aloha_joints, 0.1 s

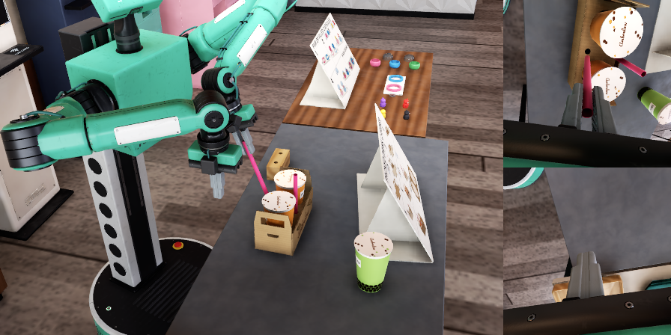R joints 120 51 -108 98 -70 93 -59, 583 -299 309, -1 0 -100, 97 25 -1, 0. L joints 126 9 -110 111 101 -72 21, 487 -37 257, 32 8 -94, 91 23 33, 11. Torso joints 604. Base. Camera 1229 -1093 1028, -48 69 -54, 84 54 -5
[2.201, 0.150, -1.927, 1.943, 1.760, -1.263, 0.366, 0.10, 2.096, 0.882, -1.885, 1.714, -1.230, 1.626, -1.035, 0.00, 0.604, 0.000, 0.000, 0.000]

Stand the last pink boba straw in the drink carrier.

[2.166, 0.157, -1.958, 1.936, 1.716, -1.242, 0.360, 0.08, 2.095, 0.880, -1.885, 1.712, -1.230, 1.626, -1.035, 0.00, 0.604, 0.000, 0.000, 0.000]
